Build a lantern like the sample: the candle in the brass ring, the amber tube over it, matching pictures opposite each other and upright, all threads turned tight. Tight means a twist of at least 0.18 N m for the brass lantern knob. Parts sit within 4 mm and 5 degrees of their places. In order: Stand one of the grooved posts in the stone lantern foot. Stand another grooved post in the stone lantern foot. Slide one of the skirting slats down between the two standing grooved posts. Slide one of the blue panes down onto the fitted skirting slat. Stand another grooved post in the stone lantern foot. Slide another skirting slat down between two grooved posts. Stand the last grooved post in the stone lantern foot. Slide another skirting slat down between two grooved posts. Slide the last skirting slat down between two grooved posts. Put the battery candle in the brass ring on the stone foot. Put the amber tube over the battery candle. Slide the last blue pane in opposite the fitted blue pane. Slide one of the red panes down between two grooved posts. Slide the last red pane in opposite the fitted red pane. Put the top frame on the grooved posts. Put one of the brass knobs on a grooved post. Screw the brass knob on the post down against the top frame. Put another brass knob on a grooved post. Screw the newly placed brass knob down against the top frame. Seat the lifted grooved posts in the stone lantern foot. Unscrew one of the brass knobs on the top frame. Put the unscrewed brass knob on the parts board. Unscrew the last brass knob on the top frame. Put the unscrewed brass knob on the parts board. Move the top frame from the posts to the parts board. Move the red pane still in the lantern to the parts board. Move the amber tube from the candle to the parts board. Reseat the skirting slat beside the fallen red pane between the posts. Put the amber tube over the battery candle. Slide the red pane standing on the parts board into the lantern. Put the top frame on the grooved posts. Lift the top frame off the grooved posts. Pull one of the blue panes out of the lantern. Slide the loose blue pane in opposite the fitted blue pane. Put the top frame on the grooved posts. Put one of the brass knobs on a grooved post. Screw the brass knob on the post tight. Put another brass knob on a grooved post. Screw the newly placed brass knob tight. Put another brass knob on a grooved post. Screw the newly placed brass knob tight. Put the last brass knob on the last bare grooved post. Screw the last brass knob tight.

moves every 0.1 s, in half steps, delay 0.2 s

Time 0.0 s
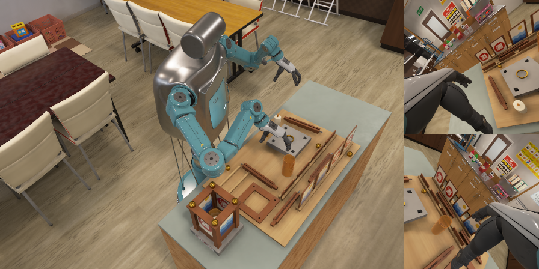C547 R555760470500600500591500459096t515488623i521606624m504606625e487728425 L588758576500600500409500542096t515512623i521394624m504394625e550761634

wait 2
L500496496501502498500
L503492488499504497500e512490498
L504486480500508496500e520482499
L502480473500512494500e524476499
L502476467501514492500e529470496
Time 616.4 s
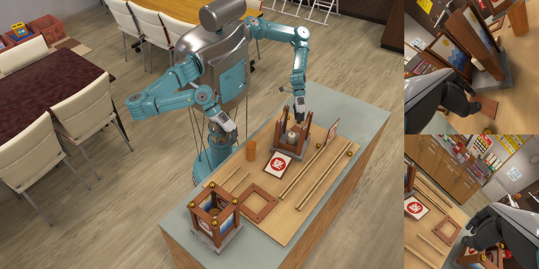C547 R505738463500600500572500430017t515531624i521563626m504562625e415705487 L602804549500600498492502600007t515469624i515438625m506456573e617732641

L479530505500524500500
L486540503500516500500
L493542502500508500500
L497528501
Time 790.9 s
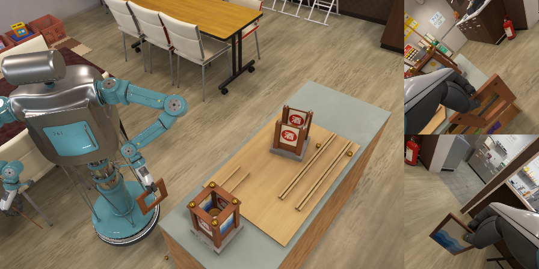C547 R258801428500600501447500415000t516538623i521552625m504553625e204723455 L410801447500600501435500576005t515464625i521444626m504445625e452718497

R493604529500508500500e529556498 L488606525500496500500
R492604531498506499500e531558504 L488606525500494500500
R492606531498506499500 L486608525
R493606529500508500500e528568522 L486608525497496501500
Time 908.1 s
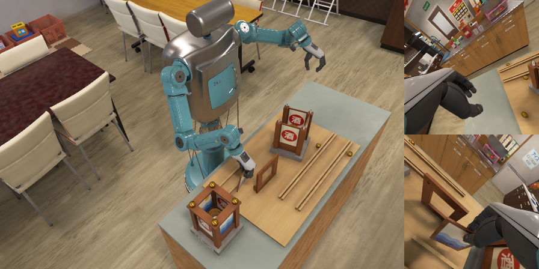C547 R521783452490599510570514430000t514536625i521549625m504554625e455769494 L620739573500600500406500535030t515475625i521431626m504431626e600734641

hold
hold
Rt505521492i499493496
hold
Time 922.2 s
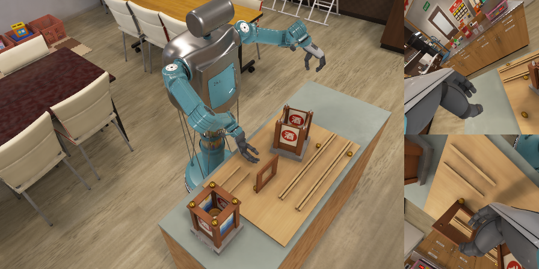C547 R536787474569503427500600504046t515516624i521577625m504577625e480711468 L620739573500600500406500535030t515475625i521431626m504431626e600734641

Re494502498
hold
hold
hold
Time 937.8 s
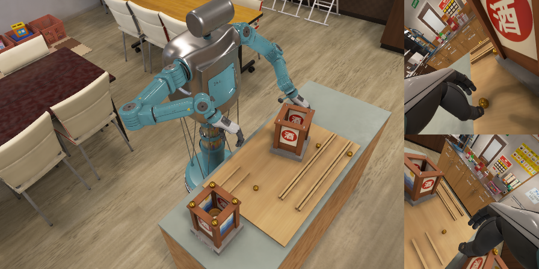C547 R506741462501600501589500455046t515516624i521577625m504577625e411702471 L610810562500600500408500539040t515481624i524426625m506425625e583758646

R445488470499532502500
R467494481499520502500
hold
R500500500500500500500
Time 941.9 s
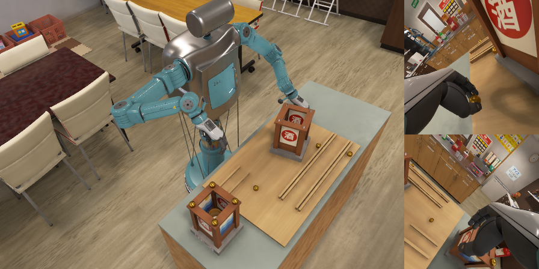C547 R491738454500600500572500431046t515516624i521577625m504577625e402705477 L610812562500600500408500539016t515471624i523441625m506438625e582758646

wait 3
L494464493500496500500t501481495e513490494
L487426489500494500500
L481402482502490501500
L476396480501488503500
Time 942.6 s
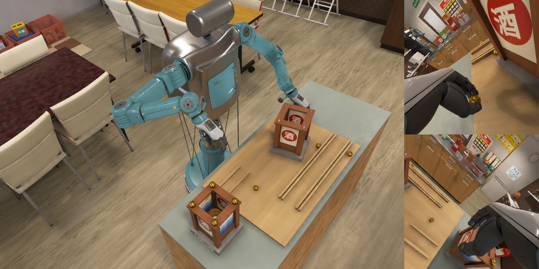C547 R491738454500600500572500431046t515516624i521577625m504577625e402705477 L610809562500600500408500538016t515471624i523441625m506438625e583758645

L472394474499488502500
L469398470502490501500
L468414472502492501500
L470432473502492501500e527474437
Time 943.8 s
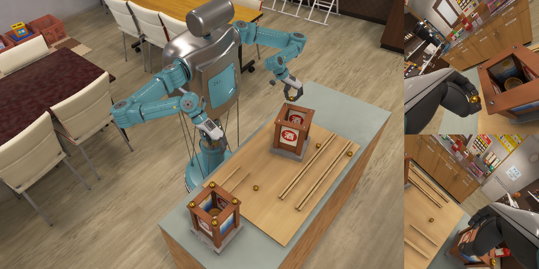C547 R491738454500600500572500431046t515516624i521577625m504577625e402705477 L588759543499600501402499519016t514471625i523441625m506438625e604723609

L489524489499498502500e497488486
Le498498495
hold
hold
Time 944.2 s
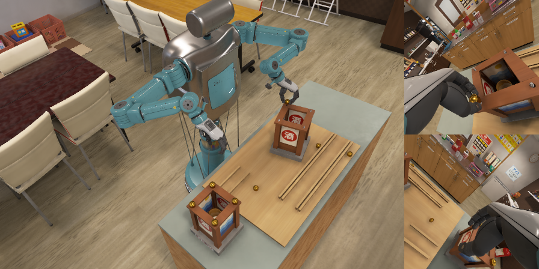C547 R491738454500600500572500431046t515516624i521577625m504577625e402705477 L583760538498600500401498515016t514471625i523441625m506438625e603712600

L500500500
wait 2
L500504500
L500508500e499490497
L500514500e499490497
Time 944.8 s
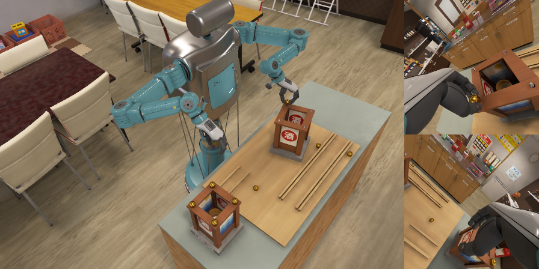C547 R491738454500600500572500431046t515516624i521577625m504577625e402705477 L583760538498600500401498515016t514471625i523441625m506438625e603713600

L500514500e499490497
L500510500
L500502500
hold
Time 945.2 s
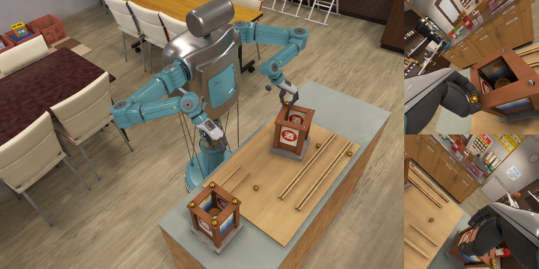C547 R491738454500600500572500431046t515516624i521577625m504577625e402705477 L583763538498600500401498515016t514471625i523441625m506438625e603711599

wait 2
L497502503501498498500t501490497i500505498m500505498
L496504505500504496500t501500500i500501500m500501500e502482501
L496504505499542497500t500501500i500499500m500499500e512458535
L499504504500578500500
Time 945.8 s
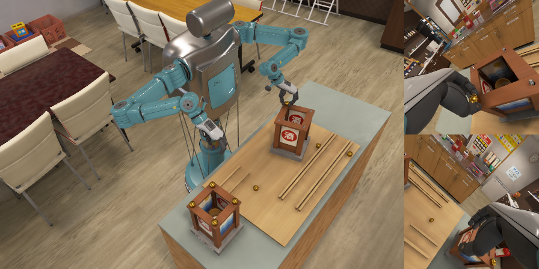C547 R491738454500600500572500431046t515516624i521577625m504577625e402705477 L583763538499600500401499515017t514471625i524441625m506438625e603711599

L500502504502564501500
L501500503500538500500
L500500500500554500500
L500500500500586500500
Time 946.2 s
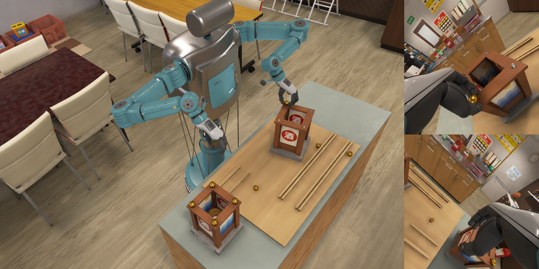C547 R491738454500600500572500431046t515516624i521577625m504577625e402705477 L583763539500600500415500553021t515473625i524439626m506436625e606705609

L501500503499602502500
L501500503499604502500
L502500501499596502500e497488557
L503500499500586500500t499498500
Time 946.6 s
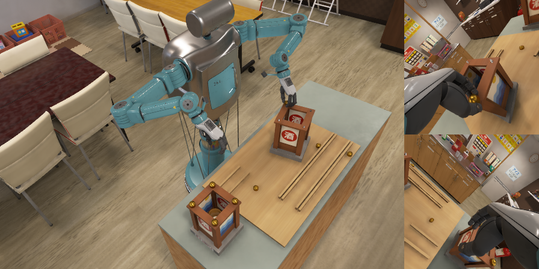C547 R491738454500600500572500431046t515516624i521577625m504577625e402705477 L582763539500600501461499592020t515473625i524439625m506436625e607705624

L503500499500580500500t499497499
L504500500497580501500t499497499
L503498499497580501500i499501500
L501498498500584500500m500501499e502530467
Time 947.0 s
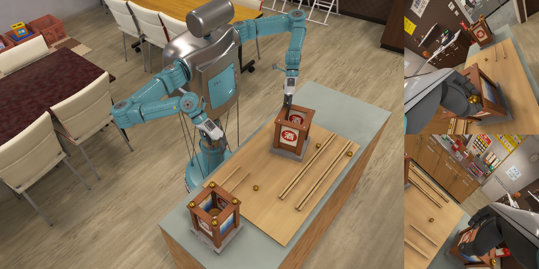C547 R491738454500600500572500431046t515516624i521577625m504577625e402705477 L583764539501600501523499597020t515472625i524439625m506436625e607703631

L501500498500596500500
L501500498500608500500
L499500497500612500500i500501499
L499500497500614500500t498498500m500502500
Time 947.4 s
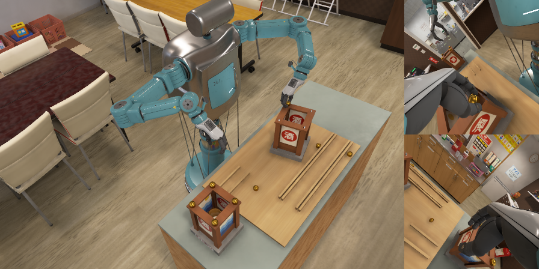C547 R491738454500600500572500431046t515516624i521577625m504577625e402704477 L583763539500600500577500563020t515472624i523439626m506436624e607709624

L498500499500614500500e480500393
L498500499501598498500t498503500i500496500m500496500
L500500500501556498500t499506499i500489500m500492500
L502500501501504498500i501488499m500490500
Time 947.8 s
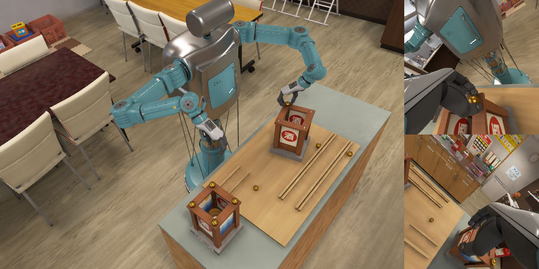C547 R491738454500600500572500431046t515516624i521577625m504577625e402705477 L583763539499600499599501487020t514473625i523439625m506436625e605712604

L503502503501446498500t501503500i501493500m500496501
L501502503501406498500t502500500i501499500e523496584
L501500503501390498500i500501501
L499498502500388500500
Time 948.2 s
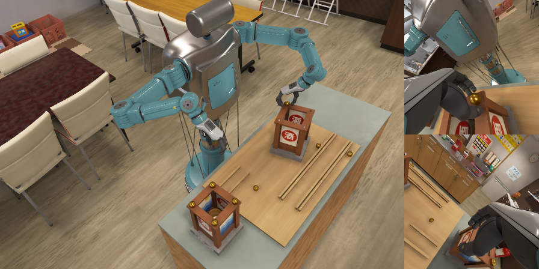C547 R491738454500600500572500431046t515516624i521577625m504577625e402705477 L583764539500600500600500499036t514478624i524428625m506428625e604712602

L497498501499390502500e507482593
L499498502499394502500
L499498502498406499500
L497500501498416499500
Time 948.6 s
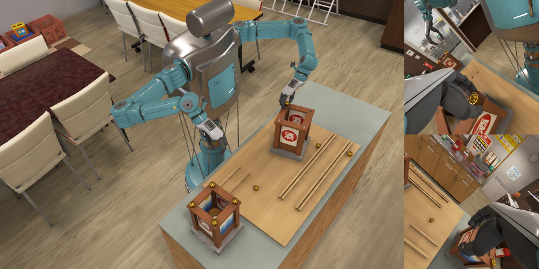C547 R491738454500600500572500431046t515516624i521577625m504577625e402705477 L583763539501600501570499571033t515477624i524429626m506429626e607710622

L496500499499418502500
L496500499499418502500e499516508
L498500499500416500500i500502500m500502500e501546498
L502500501500406500500t500499500
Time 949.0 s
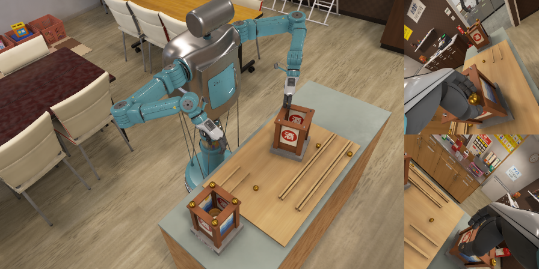C547 R491738454500600500572500431046t515516624i521577625m504577625e402705477 L583763539500600501515499599033t515477624i524429626m506429626e607705631

L503498499498394499500t501494499i500504499m500504499
L500498496498388499500t501489498i500505499m500505498
L500500496498388499500t501484496i499508498m500508497
L501500498501422498500t500502501i500501500m500502500
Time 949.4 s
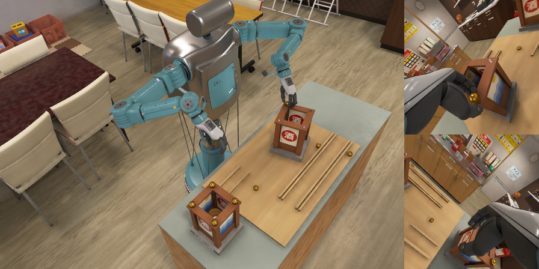C547 R491738454500600500572500431046t515516624i521577625m504577625e402705477 L582763539500600500447500585027t515474624i524432625m506432625e607712626

L500500500501470498500i500498501m500499501
L502500501500528500500t501498500i500500501m500502500
L501502503502578501500t501488497i500505499m500506498
L501500503502602501500t501484496i499508498m500508498
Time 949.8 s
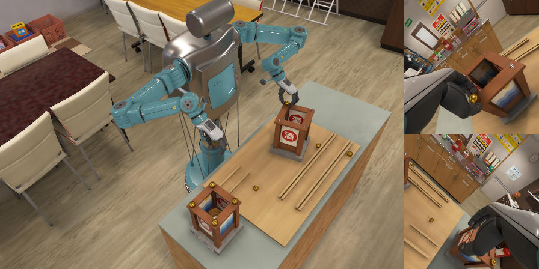C547 R491738454500600500572500431046t515516624i521577625m504577625e402705477 L582763539500600500417500556024t515472624i523434625m506434625e606716611

L499500502500608500500m500507498e500480582
L500500500500604500500i499507498m500508497e499472562
L502500501499594502500m500508497
L503500499499588502500t500487496
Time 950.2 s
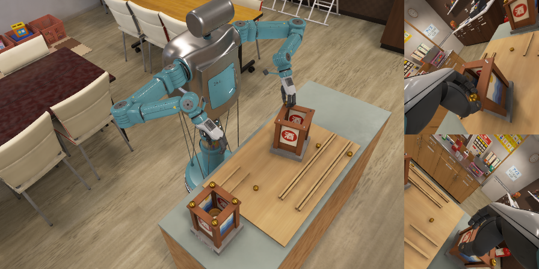C547 R491738454500600500572500431046t515516624i521577625m504577625e402705477 L582764539501600501474499597018t517468623i523436625m506435625e607713628

L503500499497586501500
L501498496497586501500
L501498498500590500500e503502458
L501500498500602500500
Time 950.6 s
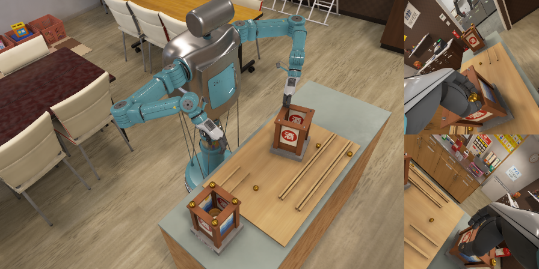C547 R491738454500600500572500431046t515516624i521577625m504577625e402705477 L583763539500600501538499593017t517468623i524437625m506436624e607711631

L501500498500610500500
L499500497499612502500e492512406
L498500499500614500500
L498500499500614500500e477496394
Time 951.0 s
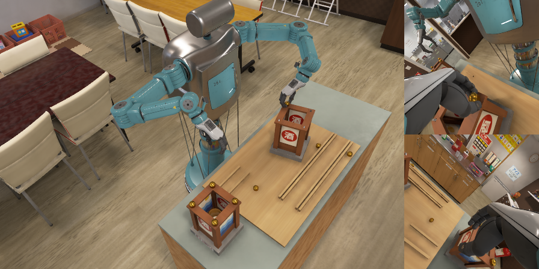C547 R491738454500600500572500431046t515516624i521577625m504577625e402705477 L583763539500600500590500543017t517468623i524437625m506436624e607713619

L498498499500592500500
L498498499501548498500
hold
L501500503501502498500
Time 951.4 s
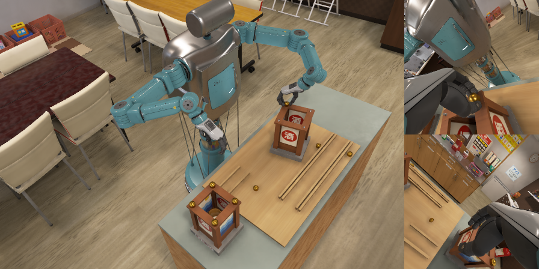C547 R491738454500600500572500431046t515516624i521577625m504577625e402705477 L583763539499600499596501474017t517468623i524437625m506436625e603713599

hold
hold
hold
L500498500500498500500t499493498i500503499m500504499
L500500500500490500500t500499500i500501500m500501500
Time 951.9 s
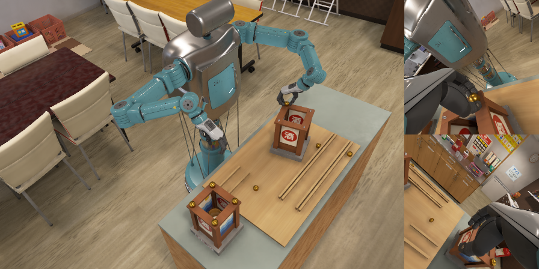C547 R491738454500600500572500431046t515516624i521577625m504577625e402705477 L583763539500600500596500471017t517468623i524437625m506436625e602713598

L500500500500452500500t500501500i500499500m500499500
L500500500500412500500t500501500i500498500m500498500e522500580
L501500503500392500500t500502500i500497500m500498500
L501500503500388500500t500502500i500497500m500498500
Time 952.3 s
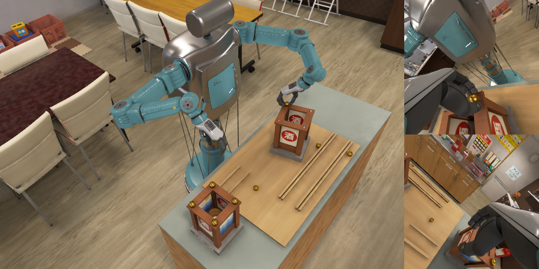C547 R491738454500600500572500431046t515516624i521577625m504577625e402705477 L583763539500600500600500495020t516470624i524436625m507434625e604713601

L499500502499390502500t501504500i500496500m500497500e508486595
L497500501499394502500t500503500i500497500
L497498501497402501500t500503500m500498500
L497500501498412499500t499503500i500499500
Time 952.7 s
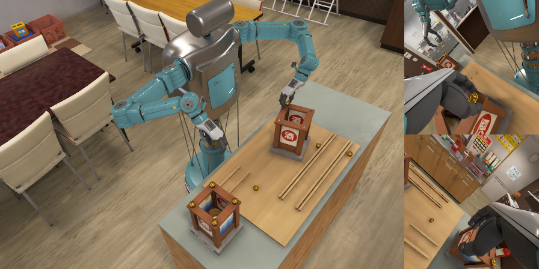C547 R491738454500600500572500431046t515516624i521577625m504577625e402705477 L583764539501600501579499561025t516472624i524432625m507432625e607712622

L497500501500416500500m500499500
L498500499501414503500i500499500e498516510
L500500500499412502500m500501500e498546495
L503500499498404499500t499499500
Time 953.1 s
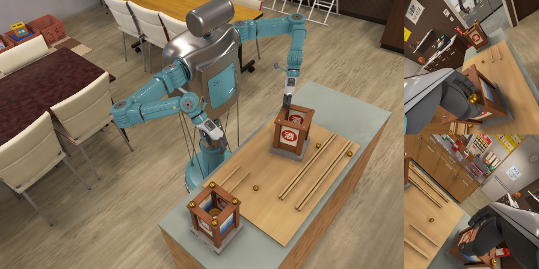C547 R491738454500600500572500431046t515516624i521577625m504577625e402705477 L582763539501600501517499599031t516476624i524430625m507430625e607708631

L501498496498394499500t499501500i500499500m500501500
L500498496498388499500t500497500i500504500m500505500
L499500497500388500500i500504500
L501498498501422498500m500505500
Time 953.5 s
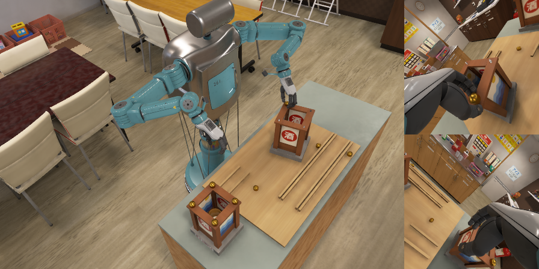C547 R491738454500600500572500431046t515516624i521577625m504577625e402705477 L582763539500600500447500585032t515476624i524429625m507431625e607715626

Lt500497501i500504501m500499500
L501502503502526501500
L501502503502578501500t500497500i500503500m500498500
L501502503500606500500t500496499i499503499m500505499
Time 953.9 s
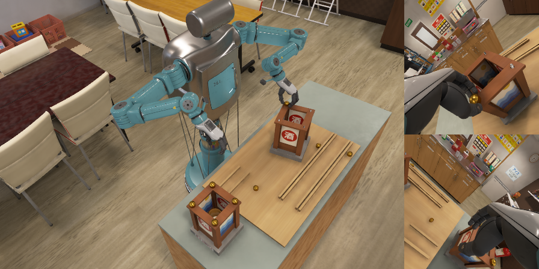C547 R491738454500600500572500431046t515516624i521577625m504577625e402705477 L582763539500600500417500556024t516473624i524434626m507434625e605719611

L501500503500612500500t500499500i500501500m500501500
L502500501500606500500t500498500i500502500e499470562
L503500499497598501500t500492498i500505499m500502499
L503500499497592501500t500485496i499508498m499506498
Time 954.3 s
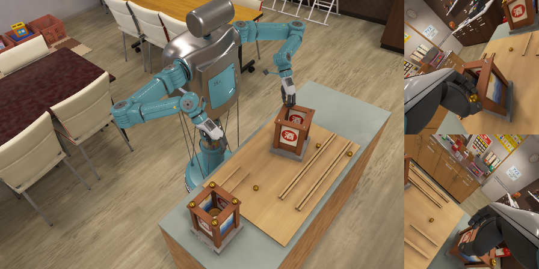C547 R491738454500600500572500431046t515516624i521577625m504577625e402705477 L582763539501600502476499597021t516471624i524436626m507435625e607716628

L503498499499588502500
L501498496499590502500t499489497m500507498
L501498496500596500500t499492498i499504499m500505499
L501498498498606499500t498494498i499503499m500504499
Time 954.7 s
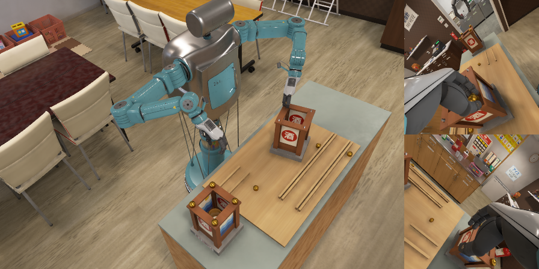C547 R491738454500600500572500431046t515516624i521577625m504577625e402705477 L583764539500600501541499591016t517468624i524439625m506435625e607713631

L501500498500612500500t498496499i500502499m500503499
L501500498500612500500t498498499i500501499m500502499e490502399
L499500497500612500500
L498498499500612500500t498498499i500500501m500501499e478484397
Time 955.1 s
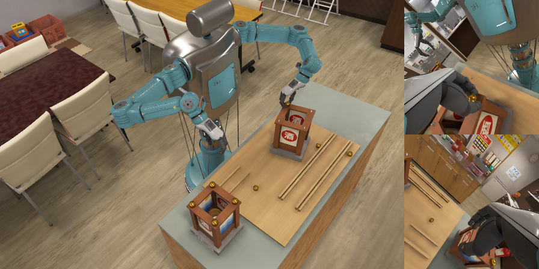C547 R491738454500600500572500431046t515516624i521577625m504577625e402705477 L583764539500600500593500537017t516469624i524439625m506435625e606717618

L498498499501578498500t499499500i500500501
Lt500499500i500499500m500499500
L502500501501474498500t500501500
L501502503501424498500t500501500i500498499m500498500
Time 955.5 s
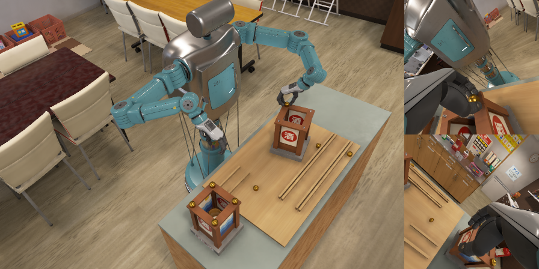C547 R491738454500600500572500431046t515516624i521577625m504577625e402705477 L583763539499600499596501474019t516470624i524438626m506435625e603715599

L501502503501396498500t500502500i500498500m500497500e522498597
L501500503500388500500t500504500i500496500m500496500
L499498502500388500500t499505500i500493500m500495500
L499500502499388502500t499505500m500498500e504482588
